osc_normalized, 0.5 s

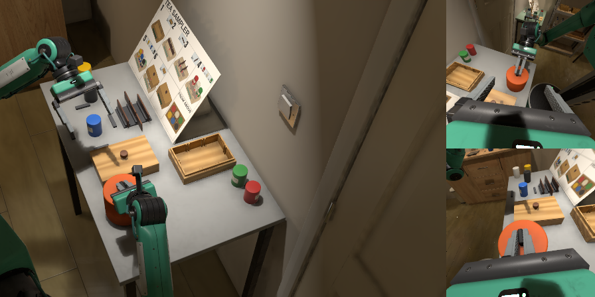R 500 39 125, 20 82 -54, 97 -24 0, 11. L 509 184 272, -8 -82 -57, -100 10 0, 110. Camera 2 -720 1418, 48 41 -78, 72 -69 9

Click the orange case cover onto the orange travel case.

[-0.001, 0.002, -0.002, 0.005, -0.001, 0.000, -0.04, 0.000, 0.000, 0.000, 0.000, 0.000, 0.000, -1.00]
